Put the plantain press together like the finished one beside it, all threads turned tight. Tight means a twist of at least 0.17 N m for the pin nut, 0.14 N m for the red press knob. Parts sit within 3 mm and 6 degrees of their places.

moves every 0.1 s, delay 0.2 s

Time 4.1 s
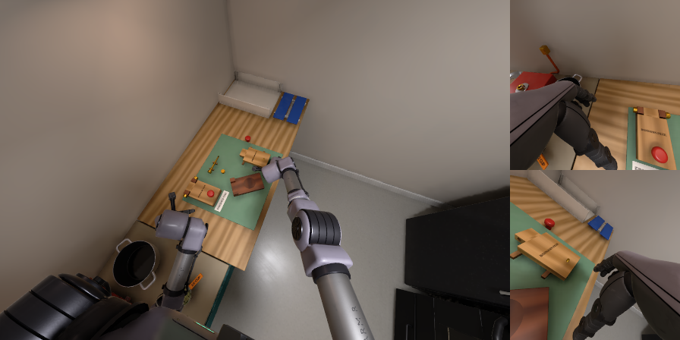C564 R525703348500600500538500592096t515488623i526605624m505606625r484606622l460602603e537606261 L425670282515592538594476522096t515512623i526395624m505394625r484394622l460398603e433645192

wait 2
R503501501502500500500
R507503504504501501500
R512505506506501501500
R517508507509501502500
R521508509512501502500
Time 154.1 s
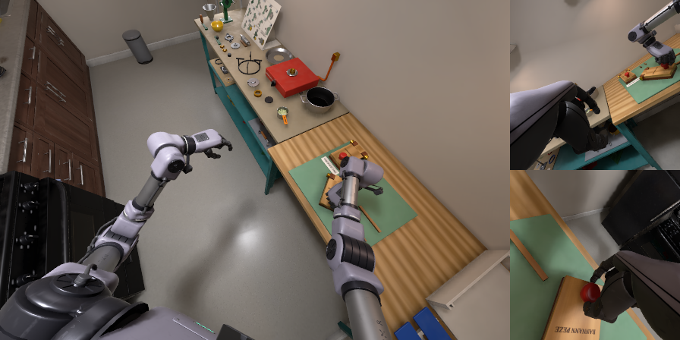C564 R592692302515597521429526434020t515525624i523575626m505544574r489540566l473538559e560623245 L468643336529594519421534449024t515480625i523427625m505456574r489460566l473462559e396638252

Rt501510498i499488498m500500497r500500497l500500497
Rt501513497i499487497m500500497
Rt501514497i499486497m500500497r500500497
Rm500500497r500500497l500500498
Rm500500497l500500498
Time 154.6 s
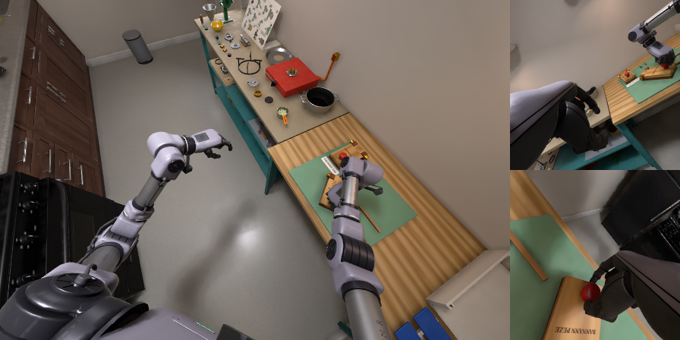C564 R592692301515597521429526434017t515526624i523572625m505544571r489540563l473538556e560623245 L468643336529594519421534449024t515480625i523427625m505456574r489460566l473462559e396638252

Rm500500497r500500497l500500498
Rt502512497i499489497m500500497l500501498
Rt501507499i499493499m500500497r500501497l500501498
Rt501506499i499495499m500500497
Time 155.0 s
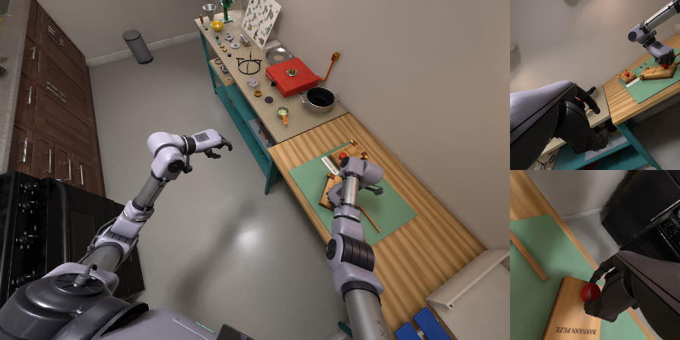C564 R592692301515597521429526434017t515526624i523572625m505544567r489540559l473538554e560623245 L468643336529594519421534449024t515480625i523427625m505456574r489460566l473462559e396638252

Rm500501498r500501499l500501499
R499500500r500501500
hold
hold
hold
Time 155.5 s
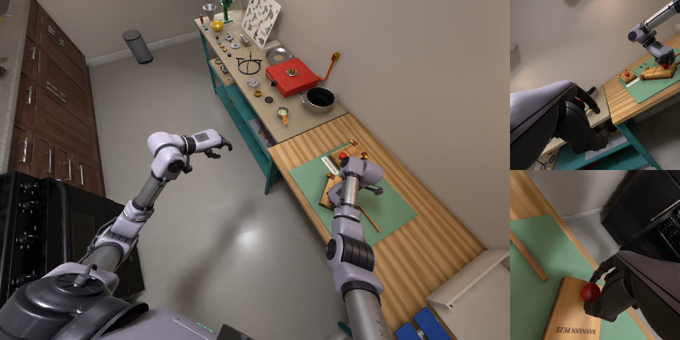C564 R592692302515597521429526434018t515525624i523572626m505545564r488542557l472539552e560623244 L468643336529594519421534449024t515480625i523427625m505456574r489460566l473462559e396638252

R499500502500518500500
R498501503500537500500
R499501503500552500500
R500501504501557500500
R501501504501562500500t502508498i499492498
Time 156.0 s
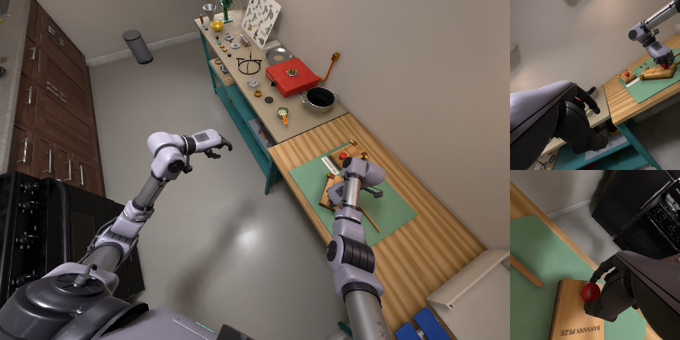C564 R592692302522597515412526460018t514526624i523572626m505545564r488542557l472540552e562626241 L468643336529594518421534449024t515480625i523427625m505456574r489460566l473462559e396638252

R502500504501561500500t502509498i499490498r500500499
R503500503501562500500t502510498i499488498m500500499r500501499l500501499
R504500503501561500500t501512497i499487497
R504500502501562500500t501513497i499486497
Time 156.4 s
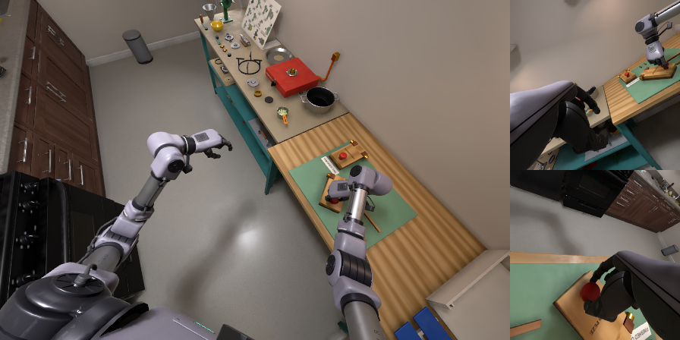C565 R593692302526596493412526540018t515526624i523572625m505545564r488542557l472540552e561635231 L468643336529594518421534449024t515480625i523427625m505456574r489460566l473462559e396638252

R504500502501562500500r500500499
R504500501501562500500t501514496
R504500500500562500500
R504500499500562499500
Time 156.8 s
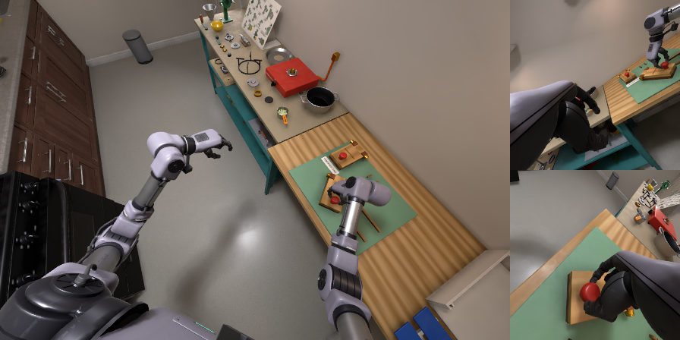C565 R594692302511597477474526593018t515525624i523571625m505545563r488543556l472540551e554642223 L468643336529594518421534449024t515480625i523427625m505456574r489460566l473462559e396638252

R503500499500561499500
R502500498500561499500
R501500497500562499500t504515497
R500500497499562499500
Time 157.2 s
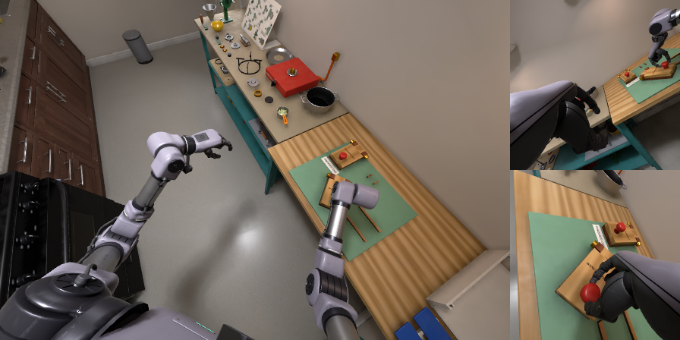C565 R594692301489597476554526580018t513525624i523571625m505545563r488543556l472540551e546643223 L468643336529594518421534449024t515480625i523427625m505456574r489460566l473462559e396638252

R500500496499561500500
R499500496499561500500
R498500496499562500500
R497500497499562500500
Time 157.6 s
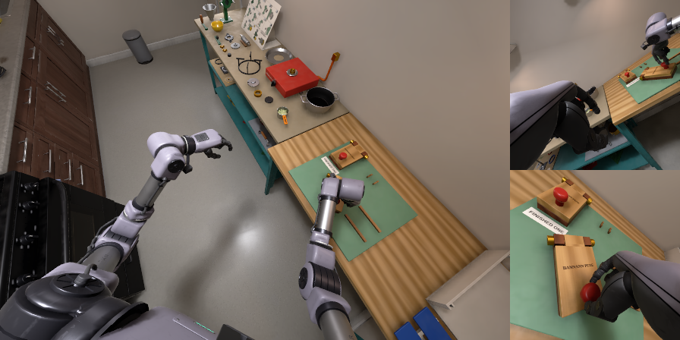C564 R594692301475597493596526511017t514526624i523571626m505545563r488543556l472540551e544639230 L468643336529594519421534449024t515480625i523427625m505456574r489460566l473462559e396638252

R497500498499561500500t503510498i499490498
R497500498499555500500t501503499i500496499
R497500498499544500500t500499500i500499500
R499500499500511500500t499499500i500501500
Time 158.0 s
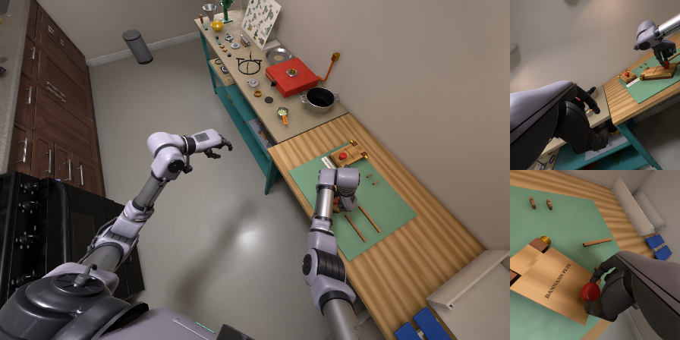C564 R593692301478597514571526434017t515526624i523572626m505545563r488543556l472540551e548631239 L468643336529594519421534449024t515480625i523427625m505456574r489460566l473462559e396638252

R501500500500475500500
R502501501500451500500t500499500i500501500
R503500502500442500500t500497500i500503500
R503500503500439500500t500496500i500504500
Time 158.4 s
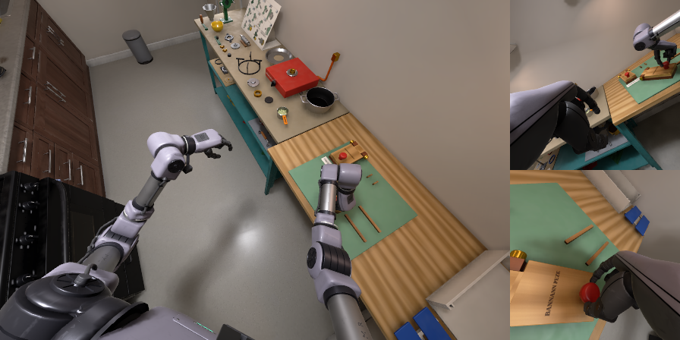C564 R593692300478597514570526433020t514524624i523574626m505545563r488543556l472540551e547633237 L468643336529594519421534449024t515480625i523427625m505456574r489460566l473462559e396638252

R502500503500438500500m500500501r500500501
R501500503500439500500t500496500i500501500m500499505r500498505l500498504
R501500503501439500500t501497500i500498500m500500506r500497506l501497505
R500500503501439500500m500500506r500497507l501498506
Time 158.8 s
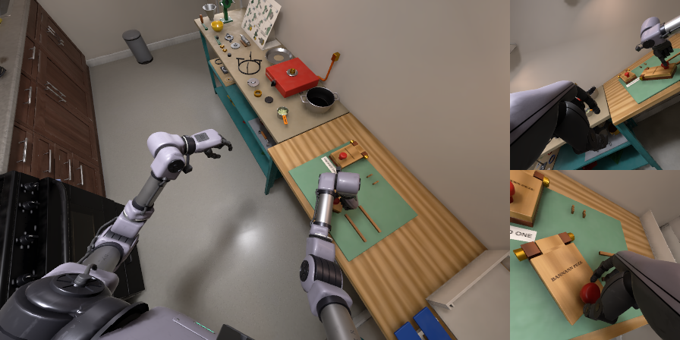C564 R593692301474596492596526509026t514521624i523577626m505545564r488543556l472540551e544640229 L468643336529594518421534449024t515480625i523427625m505456574r489460566l473462559e396638252

R500500503501438500500m500500506r500499505l500499504
R499500503500439500500m500499505r500500504l500500503
R498500503500439500500l500500502
R497500503501440500500
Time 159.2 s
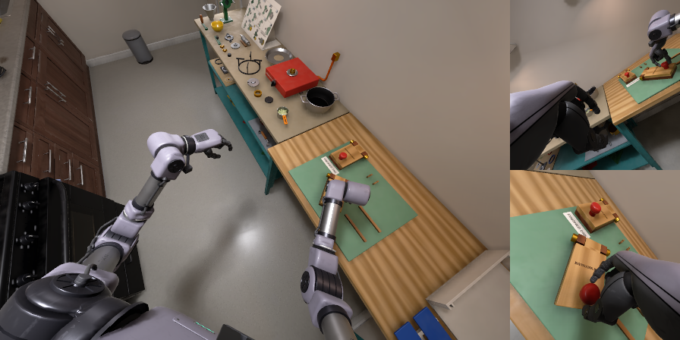C565 R594692301489596476555526579027t515518624i523575626m505544572r489540564l473538558e548643223 L468643336529594518421534449024t515480625i523427625m505456574r489460566l473462559e396638252

R497500502501439501500r500500501
R496500501500438501500
R497499500499438501500
R496499499499438501500
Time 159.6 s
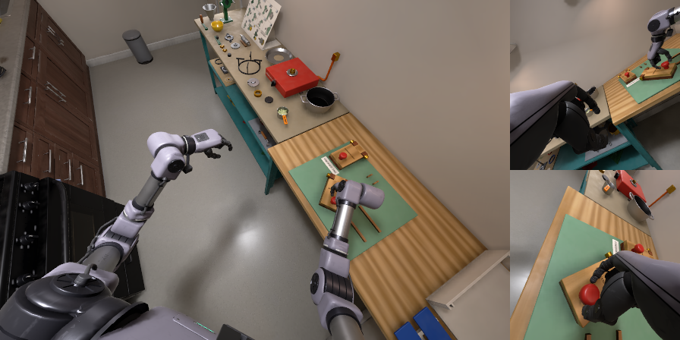C564 R594693302512597477476526594026t515518624i523575626m505543574r489540566l473538559e555641224 L468643336529594519421534449024t515480625i523427625m505456574r489460566l473462559e396638252

R497499498500438501500
R497500498500439501500
R498500497499439501500
R498499497499438500500
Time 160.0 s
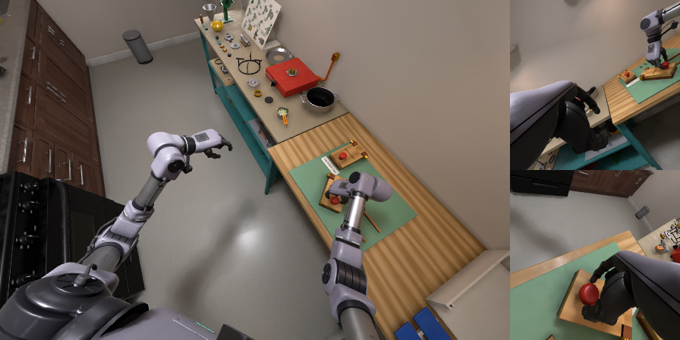C564 R593692303526596494413526542026t515518624i523575626m505543574r489540566l473538559e561634233 L468643336529594519421534449024t515480625i523427625m505456574r489460566l473462559e396638252

R499499497499439500500t500502500i500498500
R499500497499444501500t500505500i499494500
R500500497499454500500
R500500498499471500500t500505500i499494500
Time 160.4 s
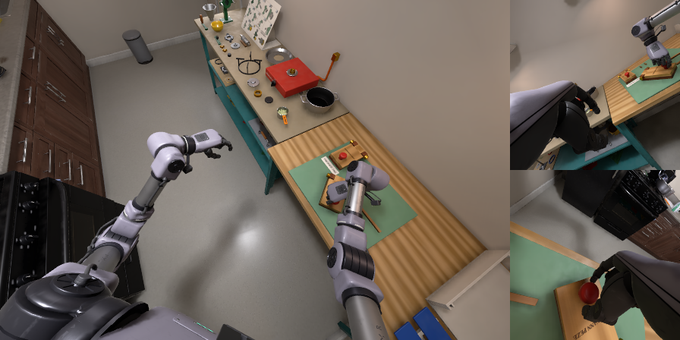C564 R592692302522596515411526462025t515519624i523574626m505543574r489540566l473538559e561625243 L468643336529594519421534449024t515480625i523427625m505456574r489460566l473462559e396638252

R499500499500489500500t500504500i500500499
R500499500500498500500i500496499
Rt501507499i500491498m500500498r500500498l500500498
R500500500500503500500t501507498m500500497r500500497
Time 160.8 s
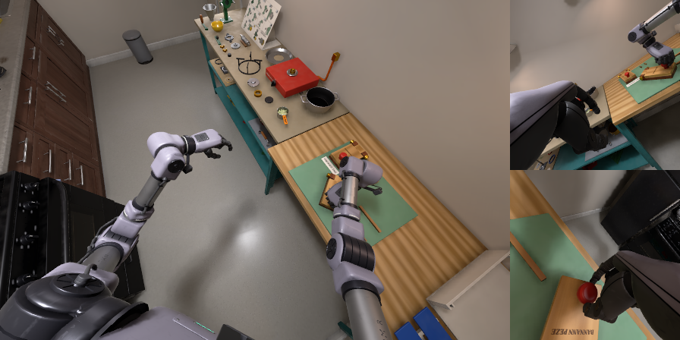C564 R592692302515597521429525434019t515523625i523571626m505543574r489540566l473538559e560623245 L468643336529594519421534449024t515480625i523427625m505456574r489460566l473462559e396638252

R500500501500518500500t501505499i500493499m500500497l500500497
R500500502500536500500t501506499m500500497r500500497
R501500503500550500500m500500497r500500497l500500498
R501500503500558500500m500500497l500500498
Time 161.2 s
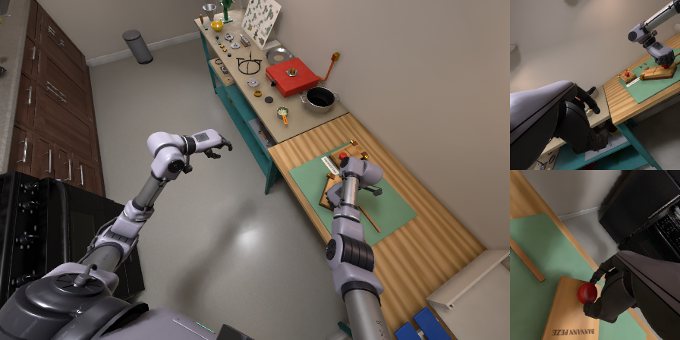C564 R592692302518597518420525446018t514523624i522569626m505543571r489540563l473538557e561625243 L468643336529594519421534449024t515480625i523427625m505456574r489460566l473462559e396638252

R502500503500560500500t502509498i499492498m500500497r500500497l500500498
R502500503501562500500t502510498i499491498m500500497l500501498
R502500502501562500500t503512497i499489497m500500497r500501497l500501498
R503501501501562500500t504513497i499488497m500500497l500501498
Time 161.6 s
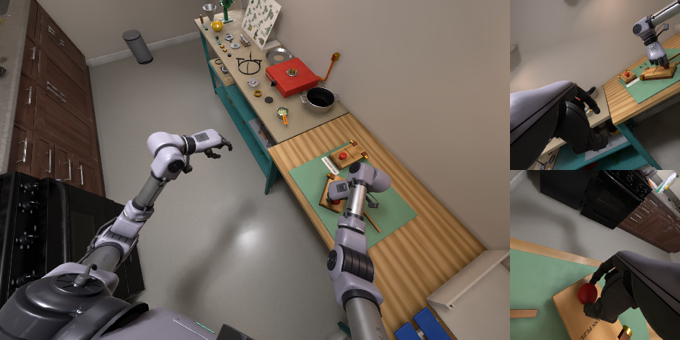C564 R593692303526597499405526520018t513523624i522569626m505543567r489540560l473538554e562633234 L468643336529594518421534449024t515480625i523427625m505456574r489460566l473462559e396638252

R503501500500561500500t505514497i499487496m500501498r500501498l500501498
R503500500500562500500m500501498r500501499
R502500499500562499500m500501499r500501499l500501499
R502500498500562499500r500501499l500501499
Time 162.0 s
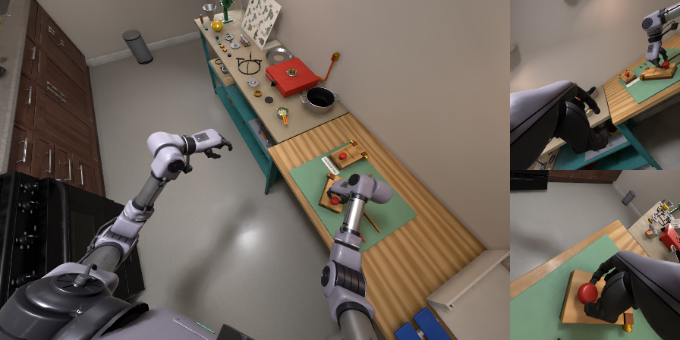C564 R594692303516597479454526585018t513524624i522568625m505544564r488541557l472539552e557640225 L468643336529594518421534449024t515480625i523427625m505456574r489460566l473462559e396638252

R502500497500561499500
R502500497500562499500
R501501497500561499500
R501500497500561499500
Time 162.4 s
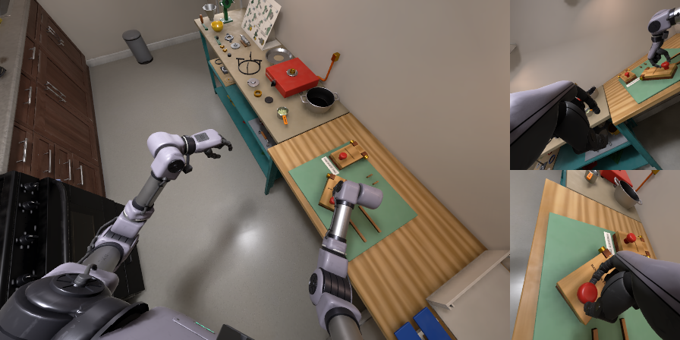C564 R594692302494597474536526590018t514524624i522569625m505545563r488542556l472540551e548643223 L468643336529594518421534449024t515480625i523427625m505456574r489460566l473462559e396638252

R500500497500561499500
R499500498499561499500
R499500498499562499500
R498499499500563499500
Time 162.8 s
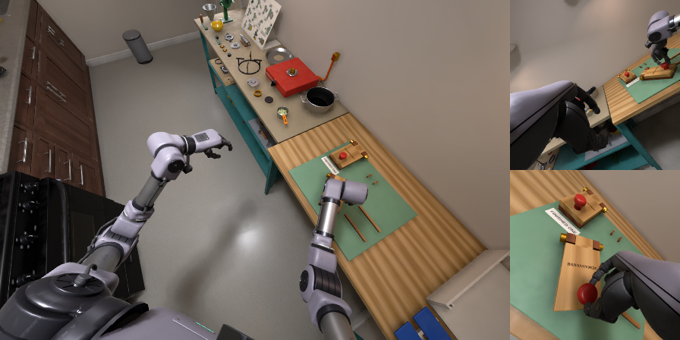C565 R594693300477597488591526532018t513523624i522568625m505545563r488542556l472540551e544640228 L468643336529594518421534449024t515480625i523427625m505456574r489460566l473462559e396638252

R498499499500562499500
R498499500500562500500t504511498i499492498r500501500
R498499500499557500500t502504499i500497499r500501500
R499499500499544500500t500499500i500501500r500499500
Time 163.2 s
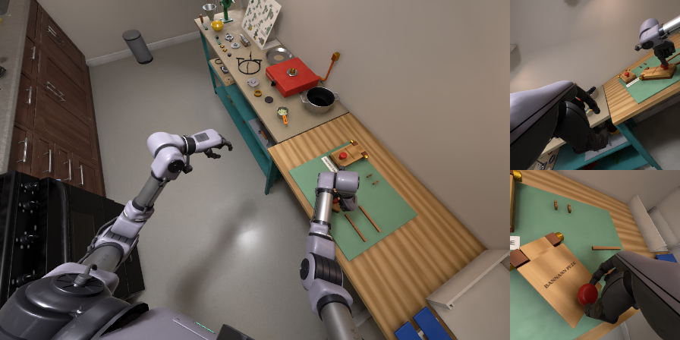C565 R593693300476597509583526450018t512523624i522567625m505545563r488542556l472540551e546634237 L468643336529594519421534449024t515480625i523427625m505456574r489460566l473462559e396638252

R500499501499511500500r500499500
R502500501500476500500t500499500
R502501501500452500500t501499500i500500499
R502501501500443500500t500497500i500502500
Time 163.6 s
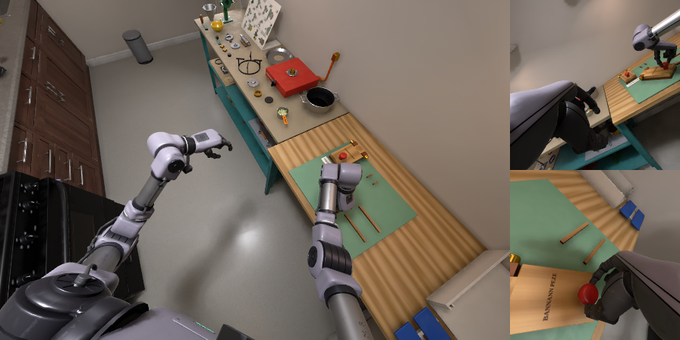C564 R593692301481597517558525423021t512521624i522570625m505545563r488542556l472540551e548631239 L468643336529594519421534449024t515480625i523427625m505456574r489460566l473462559e396638252

R502500503499438500500t500495500i500504500
R502500503500439500500t500496500i500504500
R501500503500439500500i500502500
R501500502500438500500m500500502r500500502l500499501
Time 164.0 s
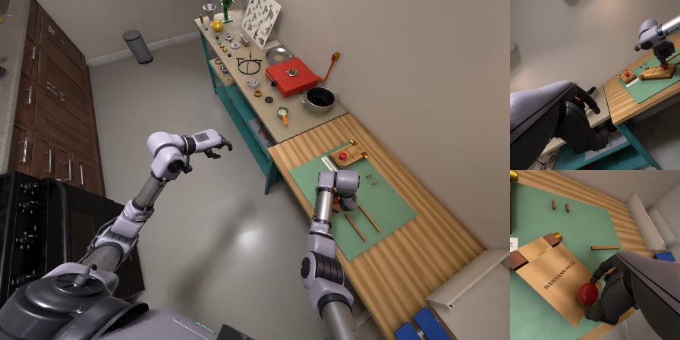C564 R593693301474597498596526487026t512518624i523573625m505545563r488542556l472540551e544638231 L468643336529594518421534449024t515480625i523427625m505456574r489460566l473462559e396638252

R500500503500439500500t502500500m500499506r500499505l500499504
R500500504500438500500m500500506r500499505l501498505
R499500503500439500500m500499506r500499505l500499505
R497500503500438501500r500499503l500499503
